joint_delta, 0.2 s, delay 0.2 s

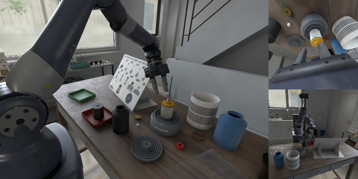R joints -10 46 67 -28 78 -63, 574 -13 185, -8 -47 -88, 99 -16 0, 48. Torso joints 570. Base. Camera 104 -372 438, 59 70 -40, 77 -64 3

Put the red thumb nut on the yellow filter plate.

R504469590577541738500 B500500500
